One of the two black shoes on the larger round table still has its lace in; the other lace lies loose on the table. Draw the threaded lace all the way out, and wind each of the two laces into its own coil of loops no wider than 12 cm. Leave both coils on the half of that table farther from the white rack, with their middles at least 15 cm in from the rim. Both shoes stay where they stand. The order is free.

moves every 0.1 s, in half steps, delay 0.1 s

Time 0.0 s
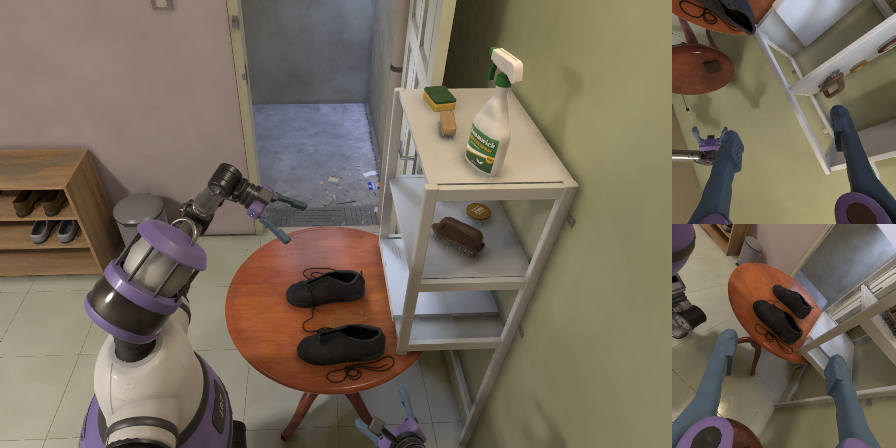C542 R525753386471543586581464546100e481766300 L474716494584550481534477591100e390751538

hold
R500494500 L500494500
R500480500e500482500 L500480500e500480500
R500464500e500464500 L500464500e500466500
R500458500e500458500 L500458500e500460500
R500464500e498462499 L500464500e501464498
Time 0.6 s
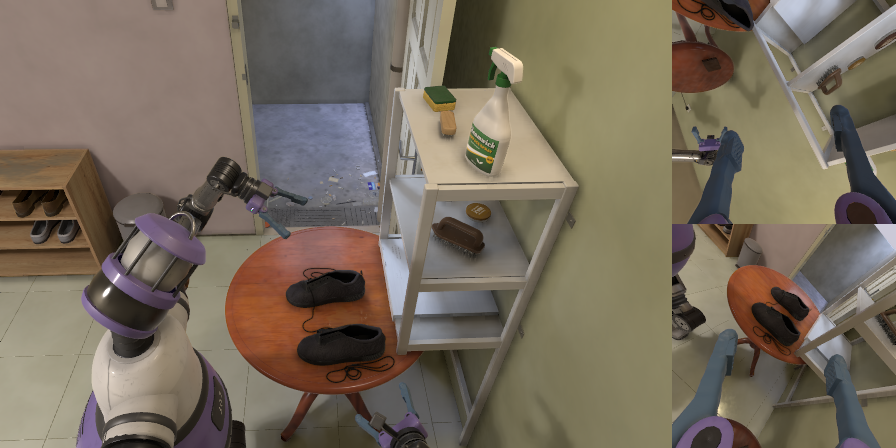C542 R525746386471543586581464546100e482760300 L474709494585550481534477591100e390744538

R500476500e498472499 L500476500e501476498
hold
hold
hold
L500498500
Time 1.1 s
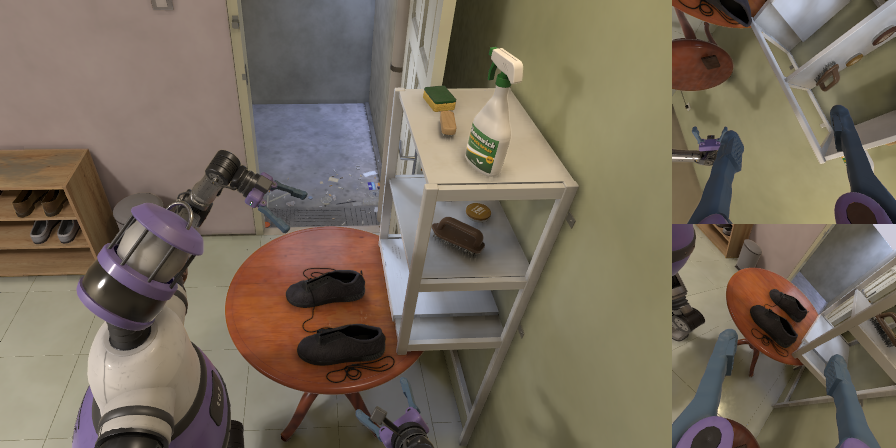C542 R525743386471543585581464546100e481757300 L474706494584550481534477591100e390741538

hold
L501504503502500501460
L500516512507502504460
L500534523511504509460
L503554539520504514460
L503570550527506518480
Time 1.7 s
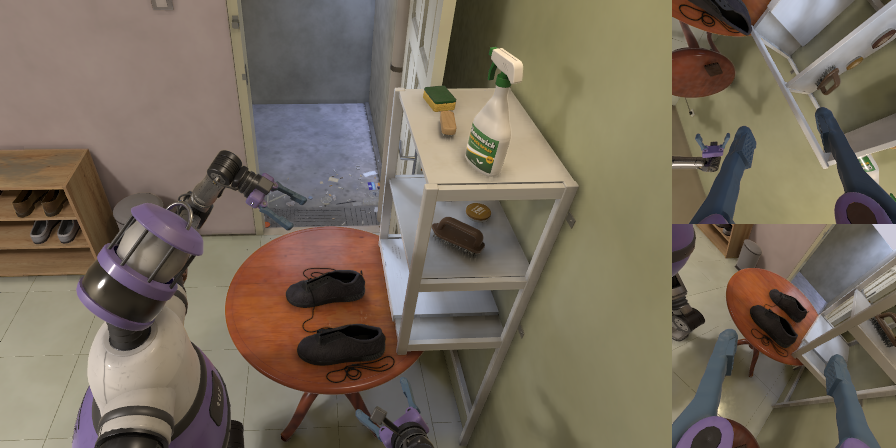C542 R525743386471543586581464546100e481756300 L474710496582554482536474590060e390743538

L501582557531506523500
L501588561532506524500
L502590564532508524500
L502590564532508524500
L502588564535508523500
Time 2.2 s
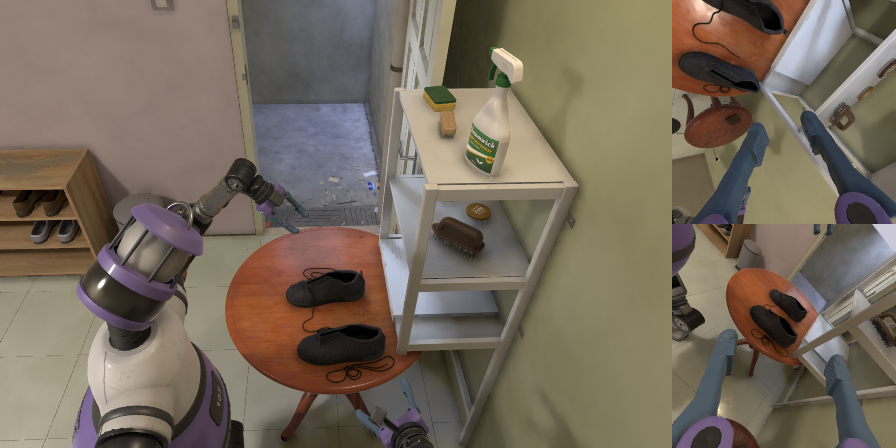C542 R525743386471543586581464546100e481756300 L475735514568574496550458575040e387755534

L501588566535506523500
L502588564535506523500
L502586564534508525500
L502584564532508524500
L500586563535508523500
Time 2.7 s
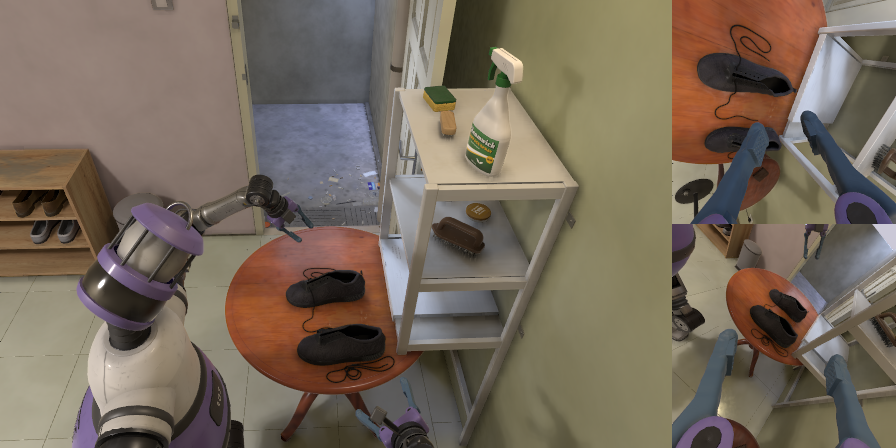C542 R525743386471543586581464546100e481756300 L476760532550585518566449555040e381755533

L499590560539508525500
L498592555533510527500
L499594546513516526500
L497598537492520525500
L495600532482524527500
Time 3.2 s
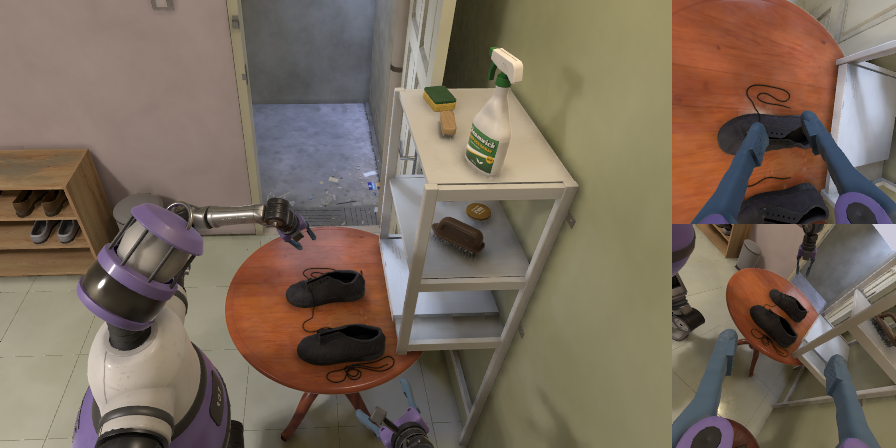C542 R525743386471543586581464546100e481756300 L475786547532589533583457535040e379750534

L494600526479526527500
L491602523478524529500e538508502
L491600520478524529500e547540491
L492592518479524527500
L494578515482522522500
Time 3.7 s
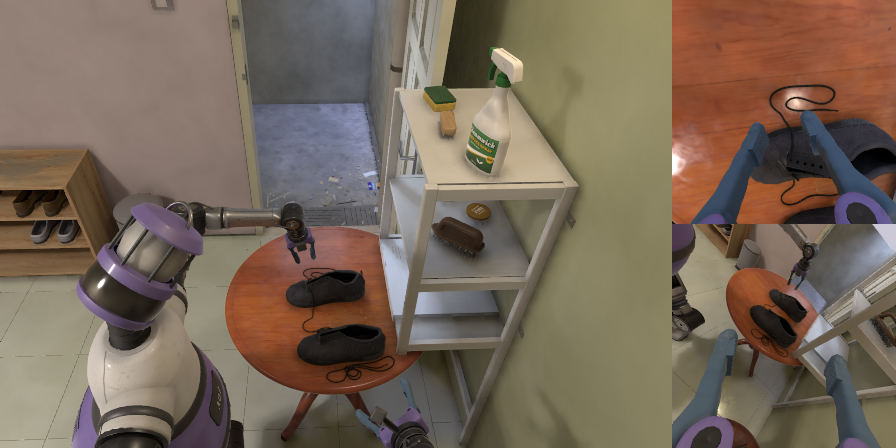C542 R525743386472543586581464545100e481756300 L473811553513599511597485521040e387752535

L495554509488516516500
L495534504494508510500
L498514503
hold
hold
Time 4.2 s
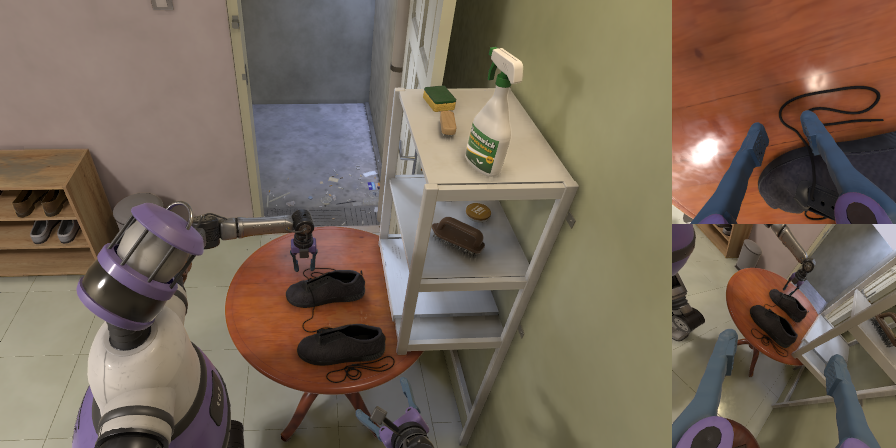C542 R525743386471543585581464546100e481756300 L472824556500600500600500510040e396760532

hold
L499512497500500500476
L498524496
L498528496
L499524497
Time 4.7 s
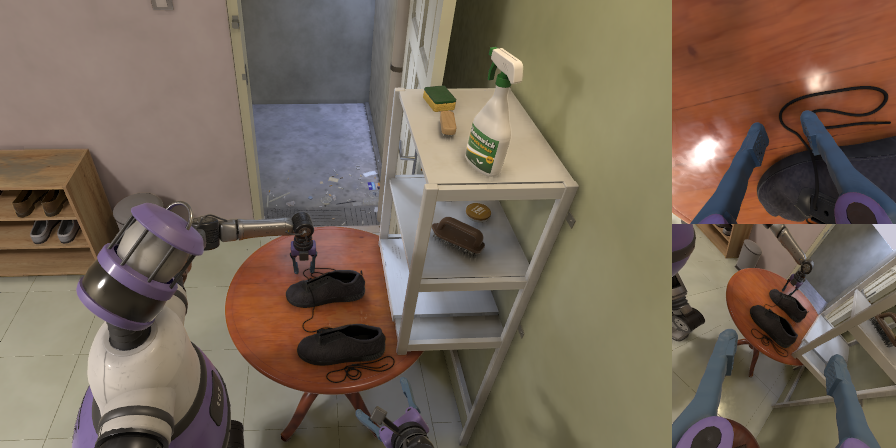C542 R525743386471543585581464546100e481756300 L472828555500600500600500510026e396761531

L501522498
L500518500
L500510500
hold
hold
L500510500500500500492
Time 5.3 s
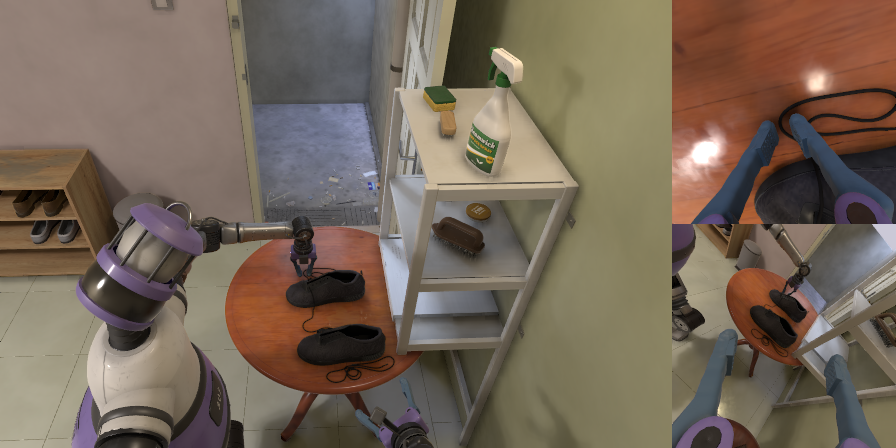C542 R525743386471543586581464545100e481756300 L472831555500600500600500510016e397762530

L500510500500500500492
L500512500500500500492
L500508500500500500494
hold
hold
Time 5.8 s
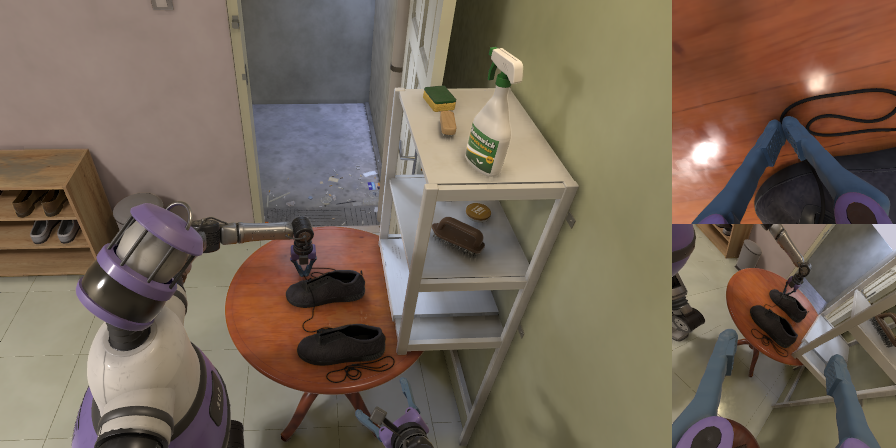C542 R525743386471543586581464546100e481756300 L472831555500600500600500510000e397762530

hold
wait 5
L502492501
L502476501
L506458501
L511450502e506490506
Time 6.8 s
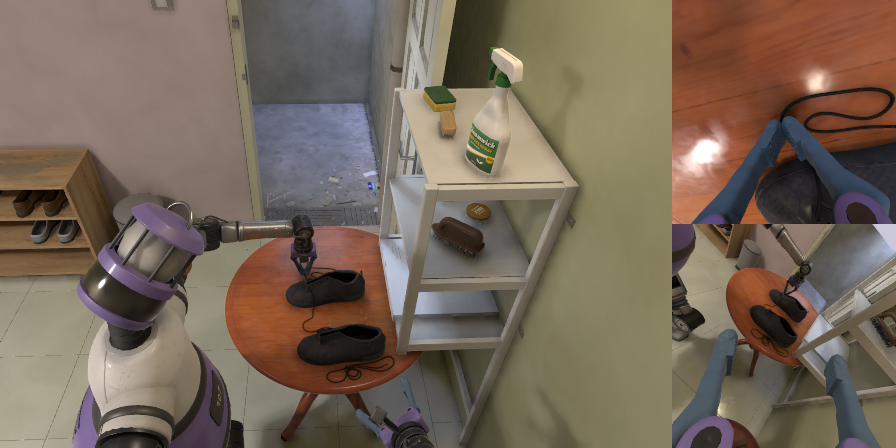C542 R525743386471543585581464546100e481756300 L472828555500600500600500510000e396761531

L517454510
L519464516
L512478519501500498500
L505490519504500498500
L502496520506500497500
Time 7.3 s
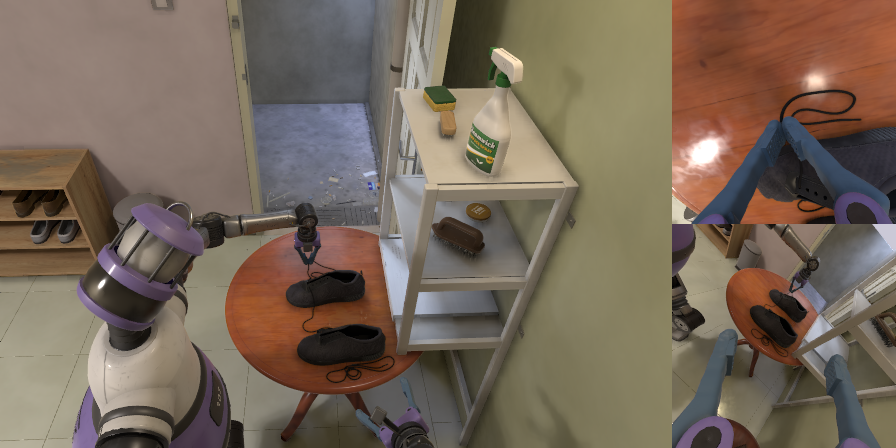C542 R525743386471543585581464546100e482757300 L476818559501600501600499510000e399759532

L500498519506500497500
L499500518505500496500
L499500518504500498500
L499500518504500498500
L499500518504500498500
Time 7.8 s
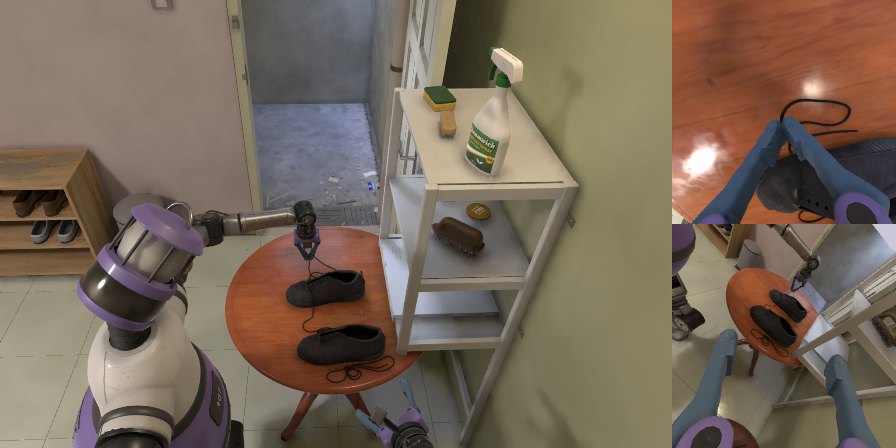C542 R525743386471543586581464546100e482757300 L476818563504600505599496510000e399758532

L498500520504500498500
L498500520504500498500
L498500520504500498500
L499502518504500498500
L499502518504500498500
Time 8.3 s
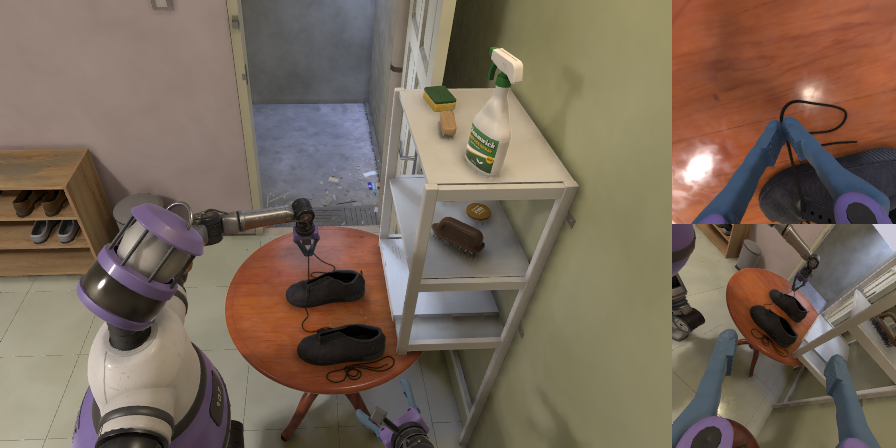C542 R525743386471543586581464546100e482757300 L475818569506599509599493509000e398757533

L499500518504500498500
L497500517504500498500
L496500519504500498500
L498500520505500496500
L499500518505500496500
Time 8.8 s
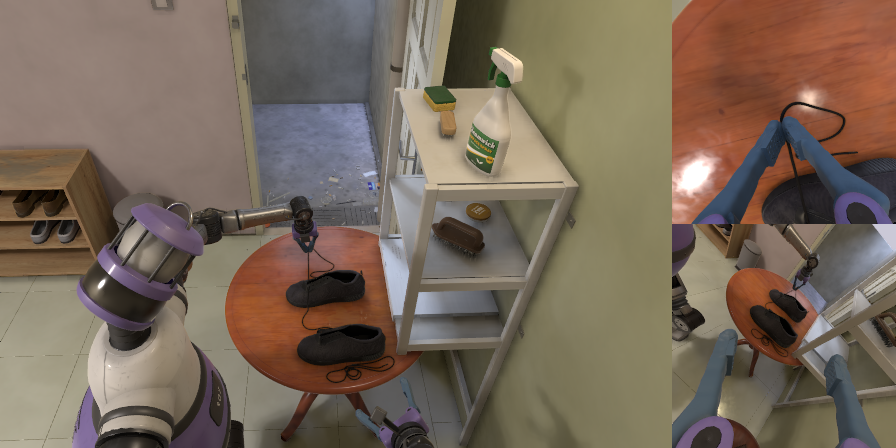C542 R525743386471543586581464546100e482757300 L475818574508599512599490509000e398756533

L499500518505500499500
L499500518505500499500
L499502518504500498500
L498502520504500498500
L500500519506500497500
